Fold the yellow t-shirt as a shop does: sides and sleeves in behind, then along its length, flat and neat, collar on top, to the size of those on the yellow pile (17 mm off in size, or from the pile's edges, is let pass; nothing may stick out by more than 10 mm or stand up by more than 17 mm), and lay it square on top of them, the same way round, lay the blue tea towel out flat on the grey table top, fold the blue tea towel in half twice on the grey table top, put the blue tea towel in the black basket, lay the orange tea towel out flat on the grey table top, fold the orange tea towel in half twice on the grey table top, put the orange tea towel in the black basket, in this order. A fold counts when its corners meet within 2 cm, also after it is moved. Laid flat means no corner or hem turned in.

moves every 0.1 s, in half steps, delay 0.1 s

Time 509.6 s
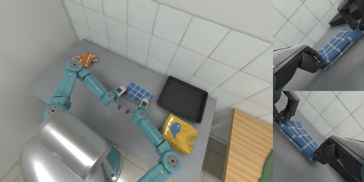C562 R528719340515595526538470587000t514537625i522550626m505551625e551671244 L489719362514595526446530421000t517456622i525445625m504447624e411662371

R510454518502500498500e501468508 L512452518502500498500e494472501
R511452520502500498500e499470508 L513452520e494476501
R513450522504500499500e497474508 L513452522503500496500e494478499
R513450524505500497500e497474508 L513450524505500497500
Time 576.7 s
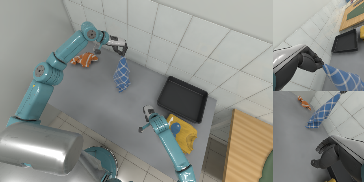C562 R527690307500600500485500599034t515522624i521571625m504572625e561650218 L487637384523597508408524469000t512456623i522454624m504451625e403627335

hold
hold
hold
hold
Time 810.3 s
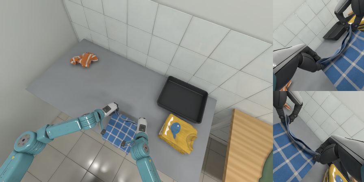C562 R518694296507595530520469593000t516537625i521550625m504547625e534657190 L478694317520595524438531428000t516463625i522447626m505450627e386668263

R505514509 L505514507
R501510504 L504510503
L500504502
R500500500
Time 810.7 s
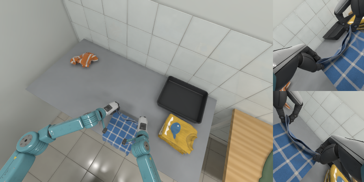C562 R519696298507595530520469593000t516537625i521550625m504547625e533658191 L479696318520595524438531428000t516463625i522447626m505450627e387669263

hold
hold
hold
hold
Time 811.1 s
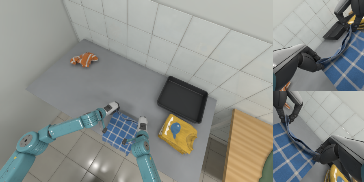C562 R519696298507595530520469593000t516537625i521550625m504547625e533659191 L479696319520595524438531428000t516463625i522447626m505450627e387669263

hold
R503502505502500500500 L503500505502500498500
R506502511506500499500 L506502511505500497500
R508502517510500498500 L510504518507500493500
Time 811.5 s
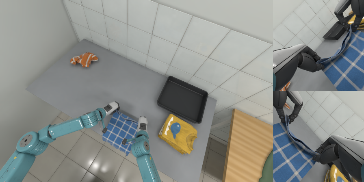C562 R520696299507595531520468593000t516537625i521550625m504547625e533659191 L479696319520595524439532428000t516463625i522447626m505450627e388669263

R511502520515500496500 L509502522509500491500
R511504522515500496500e495510503 L509502524512500490500
R511506520514500498500e495508503 L511502522512500490500
R510504518512498498500e498510502 L510504518509500491500
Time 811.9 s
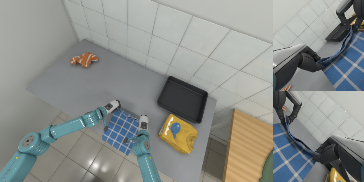C562 R522696303509592539520460589000t516537625i521550625m504547625e532661192 L482696324526592530441540430000t516463625i522447626m505450627e388671262

R508502513510498498500 L508502513507500493500
L505502507505500497500
R500500502
hold
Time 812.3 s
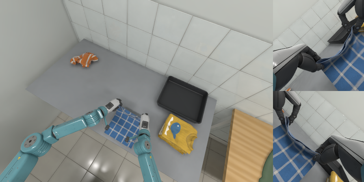C562 R523697306510588546518453586000t516537625i521550625m504547625e531663192 L483697327530589535443546432000t516463625i522447626m505450627e389673262

hold
hold
hold
R498500498 L498498500
R499498496 L497498495
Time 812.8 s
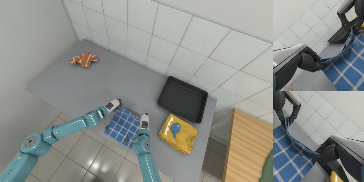C562 R523697306510588546518453586000t516537625i521550625m504547625e531663192 L483697327530589535443546432000t516463625i522447626m505450627e389673262

R496498489 L494498489
R490498484500502500500 L490498484
R487500478 L485500478
R484500473 L484500473502500500500e469506504
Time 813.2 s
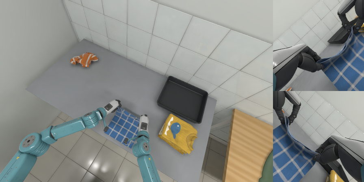C562 R522697304510588546519453586000t516537625i521550625m504547625e533663191 L482696324530589535443546432000t516463625i522447626m505450627e387674262

R484500471502500500500 L484502469502500498500e467508501
R482502469506500499500 L484504469505500497500e468514499
R484508469508500499500 L484510471505500495500
R484516471508500499500 L486514472507500495500
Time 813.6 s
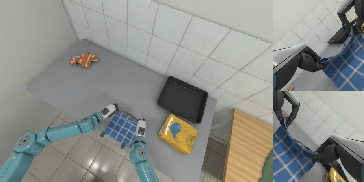C562 R518697297511587549519450585000t516537625i521550625m504547625e537665186 L478697318532587538444549434000t516463625i522448626m505450627e380676262

R486520474508500497500 L486518474507500493500
R486522474508500497500 L486522474507500493500
R487524476508500497500 L486526474507500495500
R487526476508500499500 L487526476507500495500
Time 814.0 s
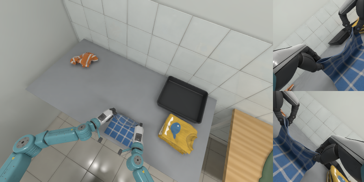C562 R515701292512583554518445581000t516537625i521550625m504547625e540671182 L475701312536583542446555436000t516463625i522448626m505450627e374682261

R487526476508500499500e507526481 L487526476507500495500
R487524476508500497500e507524481 L487524476507500493500
R488524474510500498500e505528481 L487524476507500493500
R488524474510500498500 L489524476507500493500
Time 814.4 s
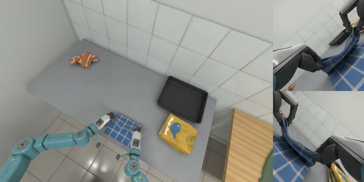C562 R513705287513580559517440578000t516537625i521549625m504546625e541677177 L473705308539580546449560439000t516463625i522448626m505450627e369689258

R489522476510500498500 L490522474509500493500
R487522476510500498500 L487522476509500493500
R487522476510500498500 L487522478507500493500e482524483
R489522476510500498500 L489522476507500493500e482522483
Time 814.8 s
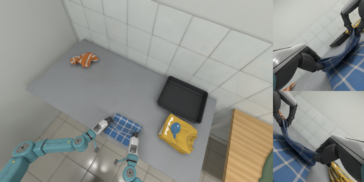C562 R510710282514575565516434573000t516537625i521549625m504546625e542684173 L471710302543575551452567443000t516463625i522448626m505450627e365696254

R489522476510500498500 L489522476509500493500
R487522476510500498500 L489522478509500493500
R489522478510500498500 L489522480507500493500
R490520482508500499500 L491520480507500495500
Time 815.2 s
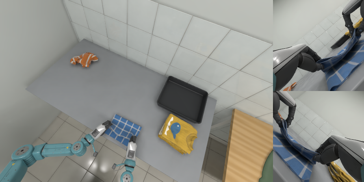C562 R508715277516569571515427567000t516537625i521549625m504546625e541690168 L468715297547568556456573448000t516463625i522448626m505450627e362702250

R492516485506500499500 L494516485507500497500
R494512489506500499500 L496512489505500497500
R497508493 L497508493503500496500
R499506496 L498504498
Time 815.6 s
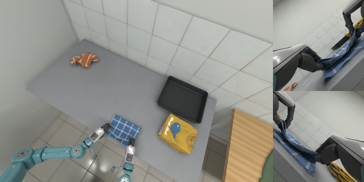C562 R506718274516565574514424563000t516537625i521549625m504546625e540695166 L467718295549565558458576450000t516463625i522448626m505450627e360706246

hold
L500502500
R500500500
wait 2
L498500498
R498500498 L499500496
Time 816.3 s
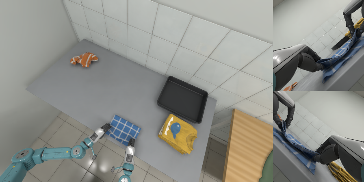C562 R506719273516565574514424563000t516537625i521549625m504546625e540695165 L467718294549564558458577451000t516463625i522448626m505450627e360707245

R497500495498500500500 L499500494498500502500
R495502493496500499500 L499500492495500503500
R495502493494498501500 L497502492495500505500
R495502493 L495504491
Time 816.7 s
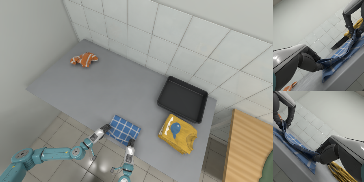C562 R505719273516566574514425564000t516537625i521549625m504546625e540695165 L466719293549566557458575450000t516463625i522448626m505450627e359706245

R497502492496500499500 L495504493497500504500
R497504492496500499500e504492501 L497504493
R495506493 L497506492498500502500
R495508493498500502500 L497508492
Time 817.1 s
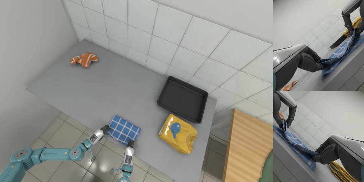C562 R505719271516568571514427567000t516537625i521549625m504546625e541694165 L465719291547568556456573448000t516463625i522448626m505450627e359706246

R497508493 L497508493498500502500
R499504496
hold
L500500500
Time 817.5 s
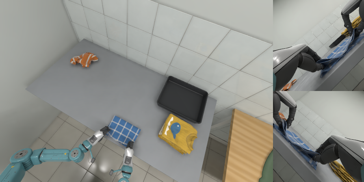C562 R504721270515569571514428567000t516537625i521549625m504546625e541694164 L465721290546569555455572447000t516463625i522448626m505450627e358706245

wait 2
R501500504t501518493i499489495m500496497 L502500502t500488496i499506498m500505497
R503500507t500507497i500500499m500506499 L503500507t500497498i499498499m499496498
R503498507t500495499i500513501m500514501 L503498507t500507499i499489500m499488498
R503496505t499490500i500516501m501515501 L503496507t500510499i500487499m500485499
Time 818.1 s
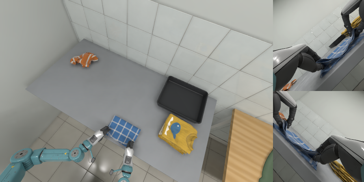C562 R504721270515569571514428568000t516537624i521551626m504548625e541694164 L465721290546569555455572447000t515462625i521447626m504449626e358706245

R503496505t500488500i500516499m501517500 L501494504t500511500i500488500m500487500
R503496505t500493500i500508499m500509499 L501496504i500494500m500493500
R501494504i500502499m500504500 L501496504t500502500m500498500
R501494504 L503494505
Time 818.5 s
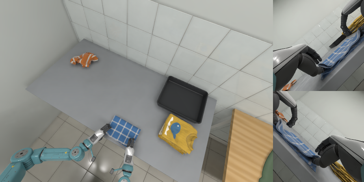C562 R505720271515569571514428568024t515527624i521567625m505566625e541694165 L466720291546569555455572447023t515472624i521434625m504434625e359706246

R501496504 L503494505
R501496504t500500501 L501496504
hold
hold
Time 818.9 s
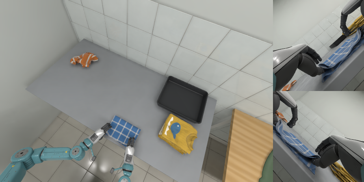C562 R505719272515569571514428568024t515527624i521567625m504566625e541693165 L466719292546569555455572447024t515473624i521434625m504434625e359705246

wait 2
R500500498 L500500498
R501500496 L499500496500500498500
R497500492502500498500 L495500491503500496500
R494500487504500499500 L492500487505500497500e488502496
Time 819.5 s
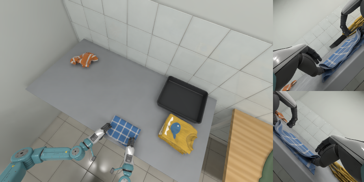C562 R505719272515569571514428567024t515527625i521567625m504566625e541693165 L466719292547569555455572447024t515473624i521434625m504434625e359705246

R492502483506500499500 L490500482505500497500
R491502478506500499500 L489500480505500495500
R491500476506500499500 L487502476
R489500476e502504488 L487500476503500496500
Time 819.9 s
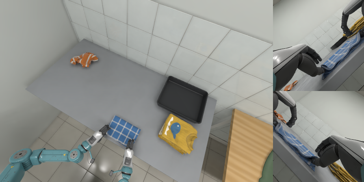C562 R504719268516566573514425565024t515527625i521567625m504566625e541695163 L464719289549566557458575450024t515473624i521434625m504434625e357707244

R490500474e504500488 L487500476
R488500472e504502488 L485500476
R488500472500500500500e504504488 L486498474
R490498474e503502490 L486498474
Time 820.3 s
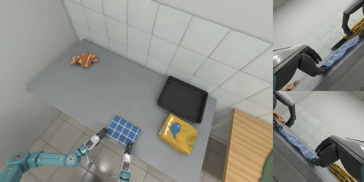C562 R501719263516565574514424563024t515527625i521567625m504566625e542696160 L461719283550564558459577451024t515473624i521434625m504434625e353708242

R489496476496500501500 L487496476497500504500
R487494478494500501500 L489494478495500505500
R489492480494500501500 L491492480493500505500
R490492482492500501500 L493492481493500505500
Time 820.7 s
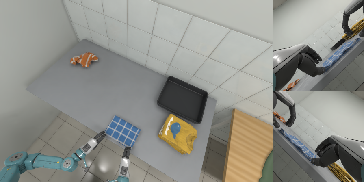C562 R499718257516567573514425565024t515527625i521567625m504566625e543696158 L458718278548566557457575449024t515473624i521434625m504434625e351708241

R492492485494500501500 L492492485495500505500
R494492487494500501500 L494494487
R495494491 L495494491498500502500
R499496496
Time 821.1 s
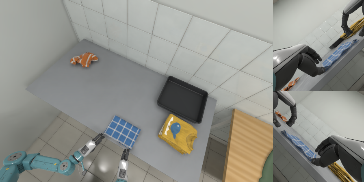C562 R497717254515570570515429569024t515527625i521567625m504566625e544695157 L457716275546570555455572447024t515473624i521434625m504434625e350707242

L500498498
hold
hold
hold
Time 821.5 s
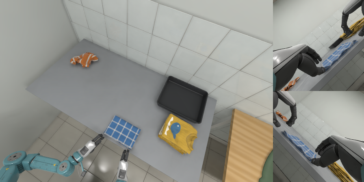C562 R497716253515571569515429569024t515527625i521567625m504566625e544695157 L456716274546570554455571446024t515473624i521434625m504434625e350707242

R500498502498500502500t500495500i500505500m500506500 L500498502498500502500t500506500i500495500m500495500
R501496504496500501500t500489500i500511500m500511500 L503496505495500503500t500511500i500489500m500489500
R504492511492500503500t500485500i500514500m500515500 L507492509493500507500t500515500i500485500m500485500
R508488515486500502500 L510490514490500511500i500489500
R509486520481500503500 L513486518486500512500
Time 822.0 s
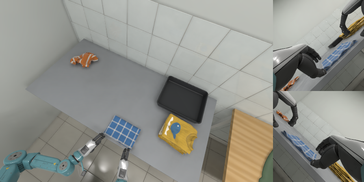C562 R497716254515572568515431571038t515521625i521574625m504574625e544693158 L457716274545572552454569444038t515479624i521427625m504427625e351706243

R511484524477500505500i500502500 L515484522482500513500e527466534
R512484528475500506500 L517484525481500517500
R512486530475502506500 L518488527481500517500
R512492530475502506500e499462534 L518492527479500517500
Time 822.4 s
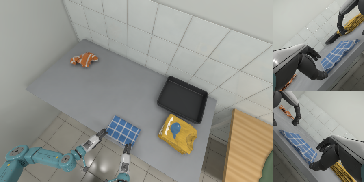C562 R499713259512583554518445581055t515512625i521581625m504582626e545687164 L460713279536583543446556436055t515488624i521418625m504418625e357700250

R514498530475500504500e497464532 L518496527480500515500
R514500530477500505500e495470532 L516498529482500515500
R514500530477502507500 L518500529482498515500
R513502532477502507500 L518502531482498515500
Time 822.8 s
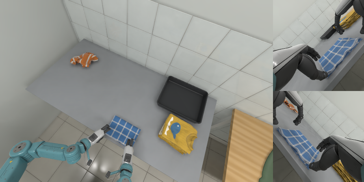C562 R502712265509592538520461590055t515511625i521581625m504582626e544680171 L463712284525592530441539430055t515488624i521418625m504418625e365694255

R513502534477502505500 L520502529482498515500
R513506534477502505500 L518504531482498515500
R513506532477502505500 L518506531482498513500
R514508530477502505500 L516508531482498513500
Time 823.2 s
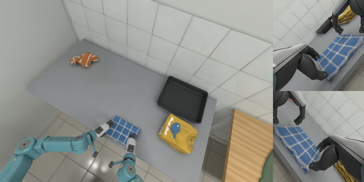C562 R505713271505598521523478595055t515511625i521581625m504582626e541675179 L467713290514598517438521424055t515488624i521418625m504418625e374689258

R514510530479502505500 L516510531484498514500
R514514530481502505500 L516516529486500512500
R512520526485502504500 L515520524488500510500
R509522522490500502500 L511522522491500507500
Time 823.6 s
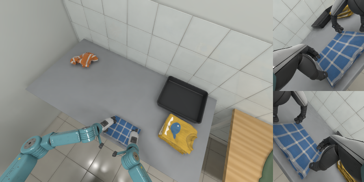C562 R507715277501600505525495597055t515511625i521581625m504582626e536672186 L470716296504600504438506422055t515488624i521418625m504418625e383685259

R508520517494500501500 L508522517493500505500
R506516511496500501500 L504516511
R503510507 L503508505498500502500
L502504502
